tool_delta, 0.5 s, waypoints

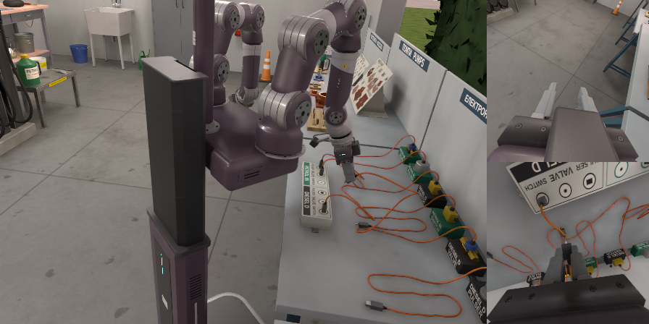R 375 571 984, 38 92 -3, 26 -8 96, 17. L 0 557 1524, -21 57 79, 96 -1 27, 44. Base. Camera 1605, 3 48 88, 100 -6 0

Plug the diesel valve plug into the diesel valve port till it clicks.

R556536505519440507483 L500501501 B500500500
